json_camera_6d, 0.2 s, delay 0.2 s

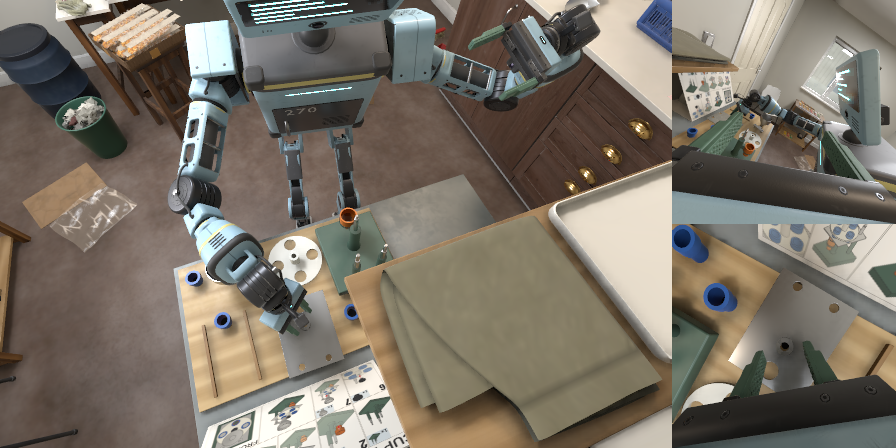R -89 242 816, 31 57 76, -46 79 -41, 52. L 306 -306 639, -88 44 -15, -46 -88 11, 110. Base. Camera 900, 0 -46 -89
{"right": {"position": [-0.089, 0.242, 0.816], "rotation": [0.833, 0.225, -0.505, -0.460, 0.789, -0.408], "gripper": 0.052}, "left": {"position": [0.306, -0.306, 0.639], "rotation": [0.082, -0.166, -0.983, -0.459, -0.882, 0.111], "gripper": 0.110}, "base": [0.000, 0.000, 0.000]}

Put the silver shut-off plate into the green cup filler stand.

{"right": {"position": [-0.087, 0.246, 0.822], "rotation": [0.830, 0.230, -0.508, -0.467, 0.785, -0.407], "gripper": 0.052}, "left": {"position": [0.306, -0.306, 0.639], "rotation": [0.083, -0.164, -0.983, -0.459, -0.882, 0.108], "gripper": 0.110}, "base": [0.000, 0.000, 0.000]}
